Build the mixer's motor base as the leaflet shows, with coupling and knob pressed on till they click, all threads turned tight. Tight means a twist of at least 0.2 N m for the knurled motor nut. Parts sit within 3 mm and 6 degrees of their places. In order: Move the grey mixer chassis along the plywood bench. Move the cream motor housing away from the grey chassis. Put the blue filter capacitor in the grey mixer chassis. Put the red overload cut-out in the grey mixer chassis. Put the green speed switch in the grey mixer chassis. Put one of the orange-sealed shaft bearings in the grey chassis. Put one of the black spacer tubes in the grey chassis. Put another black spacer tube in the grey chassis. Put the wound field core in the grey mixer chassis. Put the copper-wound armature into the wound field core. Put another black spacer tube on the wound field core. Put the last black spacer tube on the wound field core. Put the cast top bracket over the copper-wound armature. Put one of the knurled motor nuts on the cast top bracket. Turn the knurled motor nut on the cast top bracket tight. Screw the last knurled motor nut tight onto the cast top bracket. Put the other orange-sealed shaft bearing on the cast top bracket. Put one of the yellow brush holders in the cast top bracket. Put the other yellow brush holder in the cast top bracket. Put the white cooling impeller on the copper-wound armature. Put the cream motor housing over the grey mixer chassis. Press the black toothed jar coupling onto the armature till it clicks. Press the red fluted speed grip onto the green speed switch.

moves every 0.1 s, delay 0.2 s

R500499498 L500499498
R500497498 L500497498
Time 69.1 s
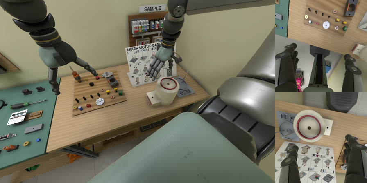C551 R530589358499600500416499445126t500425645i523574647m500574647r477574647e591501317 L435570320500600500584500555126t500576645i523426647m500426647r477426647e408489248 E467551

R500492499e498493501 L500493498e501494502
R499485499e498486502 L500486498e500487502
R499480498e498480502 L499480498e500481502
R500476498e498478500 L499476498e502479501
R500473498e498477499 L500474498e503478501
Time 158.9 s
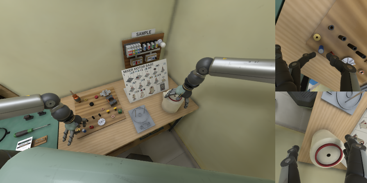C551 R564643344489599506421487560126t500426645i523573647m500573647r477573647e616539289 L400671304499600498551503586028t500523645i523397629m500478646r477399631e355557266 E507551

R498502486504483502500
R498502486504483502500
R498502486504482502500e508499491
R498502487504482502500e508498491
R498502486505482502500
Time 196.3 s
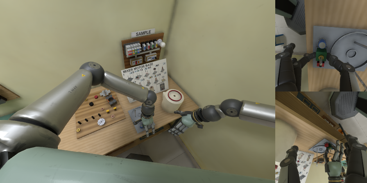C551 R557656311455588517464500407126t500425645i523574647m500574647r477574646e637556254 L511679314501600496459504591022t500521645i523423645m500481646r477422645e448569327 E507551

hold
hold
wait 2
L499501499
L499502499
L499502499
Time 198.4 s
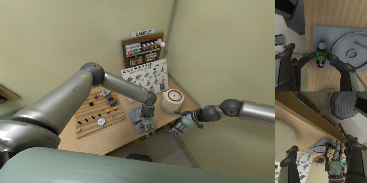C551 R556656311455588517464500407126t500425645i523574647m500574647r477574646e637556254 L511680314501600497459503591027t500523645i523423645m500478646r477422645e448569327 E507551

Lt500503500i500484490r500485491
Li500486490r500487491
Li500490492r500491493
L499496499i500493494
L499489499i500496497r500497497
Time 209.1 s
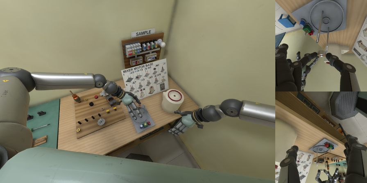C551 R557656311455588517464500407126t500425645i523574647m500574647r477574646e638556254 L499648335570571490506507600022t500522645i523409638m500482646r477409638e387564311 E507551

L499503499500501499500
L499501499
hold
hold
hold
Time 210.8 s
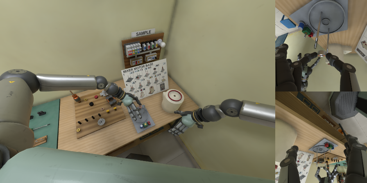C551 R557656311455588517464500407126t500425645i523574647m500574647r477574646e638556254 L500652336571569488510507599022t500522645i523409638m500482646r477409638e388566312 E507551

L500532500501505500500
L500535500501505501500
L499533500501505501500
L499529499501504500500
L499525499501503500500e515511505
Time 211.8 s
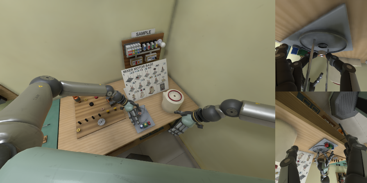C551 R557656311455588517464500407126t500425645i523574647m500574647r477574646e638556254 L500678336568571480523506597022t500522645i523409638m500482646r477409638e400578316 E507551

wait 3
Lm500503499
Li500499500r500495496
Lt500498500i500498499r500494496
Li500498499r500494495
Li500498498m500503500r500495496
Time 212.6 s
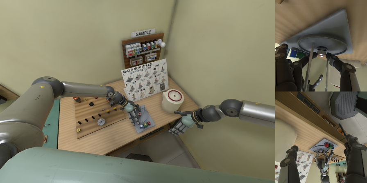C551 R557656311455588517464500407126t500425645i523574647m500574647r477574646e638556254 L500680336567571480523505597022t500522645i523408638m500482646r477409638e401579316 E507551

Li500498498
Li500498498r500501500
Li500498499m500503499r500501500
Li500498499
hold
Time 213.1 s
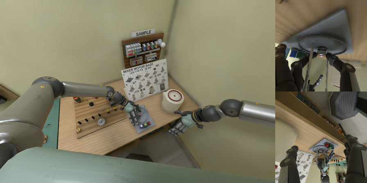C551 R557656311455588517464500407126t500425645i523574647m500574647r477574646e638556254 L500680336567571480523505597023t500522645i523406635m500482647r477403634e401579316 E507551

hold
hold
L500501499500501499500
L500502498501501498500
L500503498
L499502499
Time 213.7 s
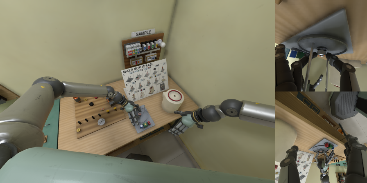C551 R557656311455588517464500407126t500425645i523574647m500574647r477574646e638556254 L500680336568571480524505597023t500522645i523404634m500482647r477404634e401579316 E507551

hold
L499500500
hold
L498499500
L498499500
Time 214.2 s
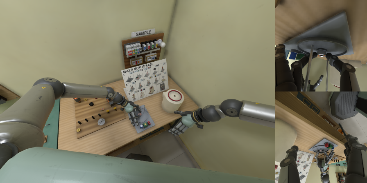C551 R557656311455588517464500407126t500425645i523574647m500574647r477574646e638556254 L500682336568570480524504597023t500522645i523404634m500482647r477404634e401580316 E507551

L498500500
hold
L500501499
hold
L500500498
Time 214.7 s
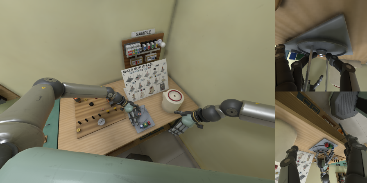C551 R557656311455588517464500407126t500425645i523574647m500574647r477574646e638556254 L499682337568570480524504597023t500522645i523404634m500482647r477404634e401580316 E507551

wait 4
L500500498
hold
hold
hold
Lt500499500m500501500
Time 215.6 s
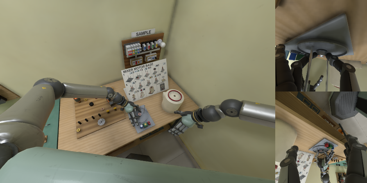C551 R557656311455588517464500407126t500425645i523574647m500574647r477574646e638556254 L500682336568570481524504597023t500522645i523404634m500482647r477404634e401581316 E507551

Lt500499500m500500501
Lt500501500m500499500
hold
Lt500501500m500499500
Lt500502500m500498500
Lt500504500m500496500
hold
Lt500501500i500498498m500497500r500498498
Lt500499500i500496497r500496497
Li500495496r500496497
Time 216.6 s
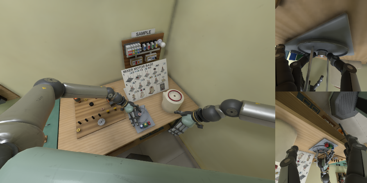C551 R557656311455588517464500407126t500425645i523574647m500574647r477574646e638556254 L500682336568570480524504597031t500527645i523404634m500478647r477404634e401581316 E507551

Li500496497r500496497
Li500498498r500497498
hold
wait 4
L499492499
L499487499500499500500t500497500m500503500
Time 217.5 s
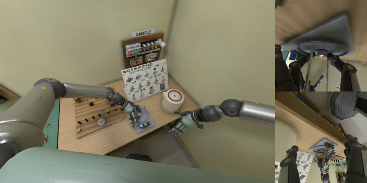C551 R557656311455588517464500407126t500425645i523574647m500574647r477574646e638556254 L500682336568570480524504597031t500526645i523398629m500477647r477397629e401581316 E507551

L499489499500495499500t500494500m500506500
L498495499500490499500m500506500
L498498498499488498500t500494500m500506500
L498499498499488497500t500494500m500506500
L499500499499489497500t500494500m500506500
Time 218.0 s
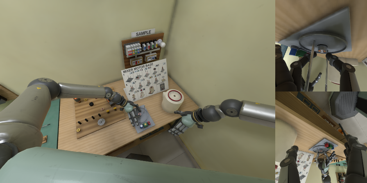C551 R557656311455588517464500407126t500425645i523574647m500574647r477574646e638556254 L499678336570570486516504599023t500521645i523398629m500481647r477398629e397580314 E507551

L498500499499492498500t500494499m500507499
L499499499499495498500t500494499m500507499
L499500499500496498500t500494500m500506500
L500500499500498499500m500505500
Lt500496500m500504500
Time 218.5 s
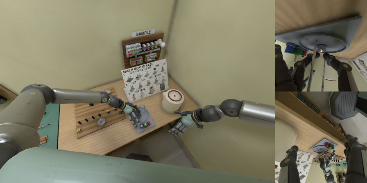C551 R557656311455588517464500407126t500425645i523574647m500574647r477574646e638556254 L499678336574567496500506600006t500514645i523398629m500490647r477398629e392583309 E507551

L500499499m500501500
Lt500498499i500501501m500504498r500501501
Lt500498499i500503503m500504498r500502502
Li500504503
Lr500502502
L499500499
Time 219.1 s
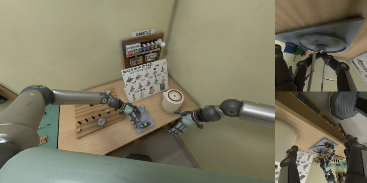C551 R557656311455588517464500407126t500425645i523574647m500574647r477574646e638556254 L499678336575566498498506600000t500509645i523398630m500495647r477398630e391584308 E507551

L499501499i500501501
L500502499
L500503499
L499503499
L499499499
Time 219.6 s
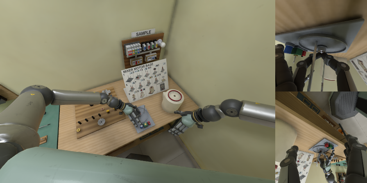C551 R557656311455588517464500407126t500425645i523574647m500574647r477574646e638556254 L499679336575566498498506600000t500509645i523402633m500494647r477400632e391584308 E507551

hold
hold
hold
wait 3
L500502499
L499505499
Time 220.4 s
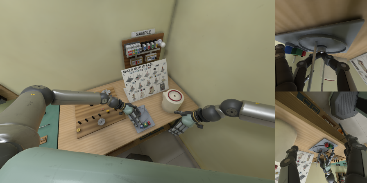C551 R557656311455588517464500407126t500425645i523574647m500574647r477574646e638556254 L499679336575566498498506600000t500509645i523403634m500495647r477400632e391584308 E507551

L499507498
L499510498
L498512498
L498513497
L498515497
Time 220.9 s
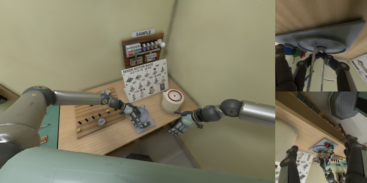C551 R557656312455588517464500407126t500425645i523574647m500574647r477574646e638556255 L500680337576565498498505600000t500508644i523403634m500495646r477400632e392585309 E507551

L498516496
hold
hold
L500501500500500500500
L498504496499500501500
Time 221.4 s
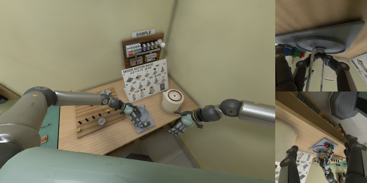C551 R557656312455588517464500407126t500425645i523574647m500574647r477574646e638556256 L500680338577564499498504600000t500506643i523403634m500494646r477400632e393586309 E507551

L497507494498500502500
L497501493t500504501i500499499m500500499
L497495493499500502500t500508501i500496497m500493500r500498498
L498492496t500510501i500495496m500488501r500497497
L499491499m500489501
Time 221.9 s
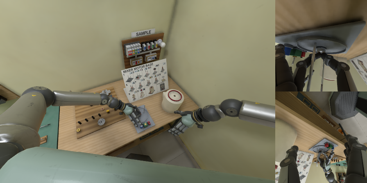C551 R557656311455588517464500407126t500425645i523574647m500574647r477574646e638556255 L499680336576565498498505600000t500509644i523403634m500494646r477400632e391585308 E507551

L499494499t500506500r500496497
hold
Lr500498498
hold
hold
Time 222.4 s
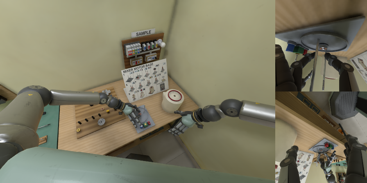C551 R557656311455588517464500407126t500425645i523574647m500574647r477574646e638556254 L499677335575566498498506600019t500519645i523398630m500482647r477398630e390584308 E507551

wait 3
L501501499t500497500m500504500
L502503498t500495500m500506500
L501504498
L501503498t500495500m500506499
Lt500495500m500506499
Lt500495500m500506500
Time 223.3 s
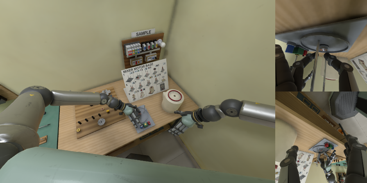C551 R557656311455588517464500407126t500425645i523574647m500574647r477574646e638556254 L499678335575566498498506600012t500516645i523398630m500486647r477398629e390585308 E507551

Lt500495500m500505500
Lt500495500m500505500
Lt500495500m500503500
Lt500499500m500503499r500501501
Lt500498499i500501501m500504498r500503502
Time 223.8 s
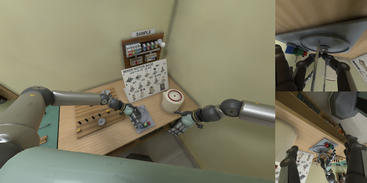C551 R557656311455588517464500407126t500425645i523574647m500574647r477574646e638556254 L500679335575566498498506600000t500510645i523398630m500494647r477398629e391585308 E507551

L499500499i500502502m500505498r500504503
L499501499500499501500r500503503
L499502499r500502502
L500502499500500500500i500501501
L499502499
L499499499
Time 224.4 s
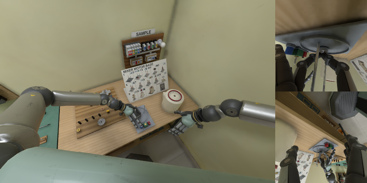C551 R557656311455588517464500407126t500425645i523574647m500574647r477574646e638556254 L499680335575566498497506600000t500509645i523400631m500495647r477402633e391585308 E507551

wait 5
L500500499r500501500
L500502499
L500505499
L499508499r500499500
L499510499
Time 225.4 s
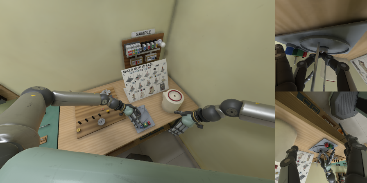C551 R557656311455588517464500407126t500425645i523574647m500574647r477574646e638556255 L500680335575566498497506600000t500509645i523400632m500495647r477404634e391585308 E507551

L499512500
L499514500
L499516499r500499499
Lr500498498
L498516499r500499499
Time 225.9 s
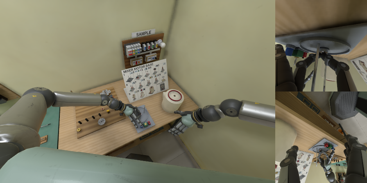C551 R557656312455588517464500407126t500425645i523574647m500574647r477574646e638556256 L500681336576565498498505600000t500507644i523400632m500494646r477403634e392587309 E507551

Lr500501501
hold
hold
L499504500500500501500r500499499
L498507499499500502500m500504500
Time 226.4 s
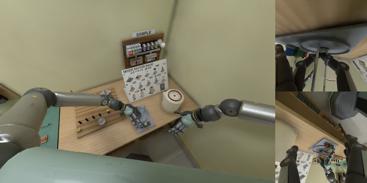C551 R557656312455588517464500407126t500425645i523574647m500574647r477574646e638556256 L500681336577564498498505600000t500507644i523400632m500494645r477402633e392587309 E507551

L499502499t500502500m500500501r500497498
L499496499500499502500t500508501i500498498m500493501r500496497
L499493499t500512501i500497497m500489500r500497497
L500492499501500501500t500511501m500490500r500498498
Li500496497
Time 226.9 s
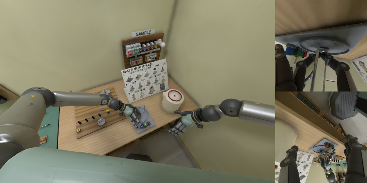C551 R557656312455588517464500407126t500425645i523574647m500574647r477574646e638556255 L499680335575566497498507600000t500509644i523400632m500492647r477400631e391586307 E507551

hold
Li500498498
hold
hold
hold
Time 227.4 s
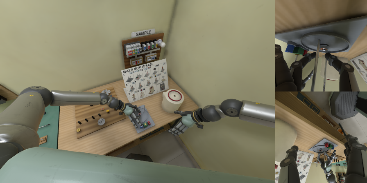C551 R557656311455588517464500407126t500425645i523574647m500574647r477574646e638556254 L500678335575566498497506600020t500520645i523397629m500482647r477398630e390585308 E507551

hold
hold
Lt500503500m500497500
Lt500506500m500493500
Lt500507500m500493500
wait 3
L499495499
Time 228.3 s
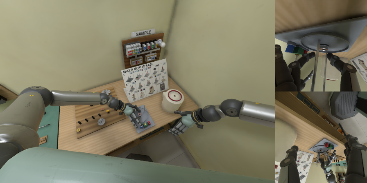C551 R557656311455588517464500407126t500425645i523574647m500574647r477574646e638556254 L500678335575566498497506600032t500526645i523398629m500476647r477398630e390585307 E507551

L499487499
L499473499
L500459499
L499450499e488473501
L497447499500501502500
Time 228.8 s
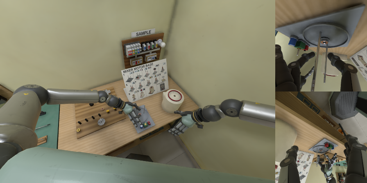C551 R557656311455588517464500407126t500425645i523574647m500574647r477574646e638556254 L499670335575566498497506600035t500527645i523398629m500475647r477398630e388582307 E507551

L486455499501502504500
L468470499501503506500
L454485499501504507500t500496500m500504500
L448496499501504507500t500494500m500506500
L447502498501504506500t500497500m500502500
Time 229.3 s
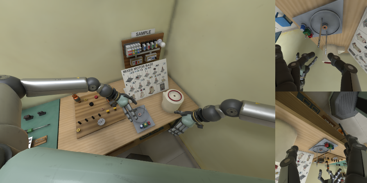C551 R557656311455588517464500407126t500425645i523574647m500574647r477574646e637556254 L490648335570572497500504600035t500527645i523398629m500475647r477398630e379567304 E507551

L446503498501504506500t500497499i500502502m500503499r500501501e482487481
L447503498501503506500t500498500i500499500m500502500r500499500
L447503499501503507500t500498499i500501501m500503499r500501501
L447504498500504507500
L447503499500504506500t500499500i500499499m500499500r500499499
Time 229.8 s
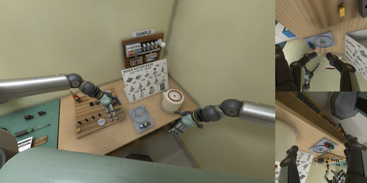C551 R557656311455588517464500407126t500425645i523574647m500574647r477574646e638556254 L461649335561579495506502600024t500522645i523398629m500480647r477397629e367560292 E507551

L447502499501504506500m500499501
L447503498501503507500
L450507498501503507500
L454514499500504507500
L466523499500504506500e502500507
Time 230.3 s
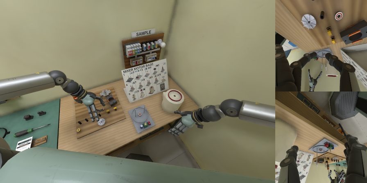C551 R557656311455588517464500407126t500425645i523574647m500574647r477574646e638556255 L432652335551586492512502599023t500521645i523399631m500480647r477399630e361557282 E507551

L484531499500503505500
L495532500
L500527499500501502500
L501519499
L501512499
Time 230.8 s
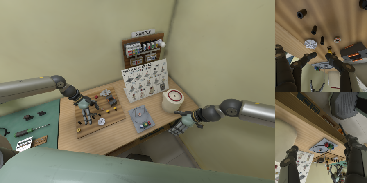C551 R557656311455588517464500407126t500425645i523574647m500574647r477574646e638556255 L419666334543590490517503598023t500521645i523399630m500480647r477398630e362558284 E507551

L500506498
hold
hold
hold
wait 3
L501499500
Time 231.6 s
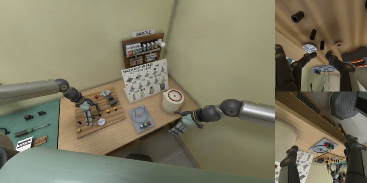C551 R557656311455588517464500407126t500425645i523574647m500574647r477574646e638556255 L419671334542590490518503598023t500521645i523399630m500480647r477398630e363561286 E507551

hold
L500499499
hold
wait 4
L501505499
L501511499
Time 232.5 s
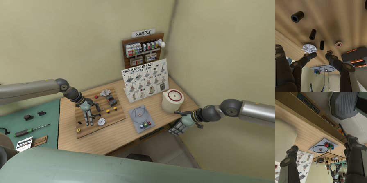C551 R557656311455588517464500407126t500425645i523574647m500574647r477574646e638556255 L420671335542590490518503598023t500521645i523399630m500480647r477398630e364561286 E507551

L501514498
L501514499501499500500
L500511499
L500506499
L500503498
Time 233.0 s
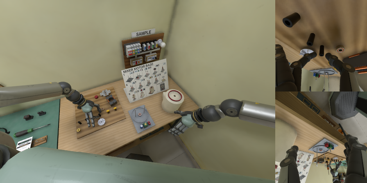C551 R557656311455588517464500407126t500425645i523574647m500574647r477574646e638556255 L420677334542590490517503599023t500521645i523399630m500480647r477398630e365563288 E507551

hold
hold
Lt500499500m500503499r500499499
Lt500496500m500506499
Lt500496500m500506500
Lt500496500
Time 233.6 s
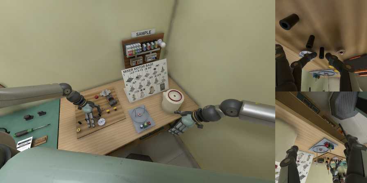C551 R557656311455588517464500407126t500425645i523574647m500574647r477574646e638556255 L420679334542590491517502599021t500521645i523399630m500482647r477399630e365564288 E507551

Lt500496500m500505500
Lt500496500m500505500
Lt500496500m500506500
Lt500498499i500499499m500505498r500499499
Lt500494497i500502501m500510495r500501501
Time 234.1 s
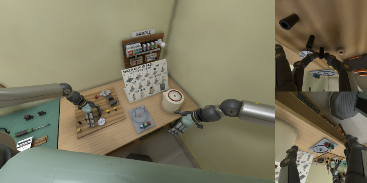C551 R557656311455588517464500407126t500425645i523574647m500574647r477574646e638556255 L420679334542590491517502599010t500516645i523399630m500488647r477399631e365564288 E507551

Lt500491496i500505504m500514493r500505504
L501498499i500507505r500507506
L501494499t500490496i500505504m500514494r500507505
L500488499i500503502r500506505
L500485499i500501501r500506504
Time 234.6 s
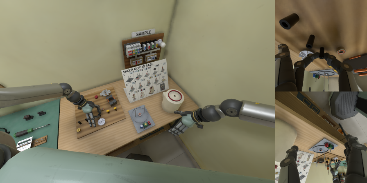C551 R557656311455588517464500407126t500425645i523574647m500574647r477574646e638556255 L420678334542590491517502599008t500515644i523408638m500489646r477405635e365564288 E507551

L500484499r500506504
L500488500i500502501
L500493499i500501501r500504502
L500496499i500502501
Li500502501r500503501
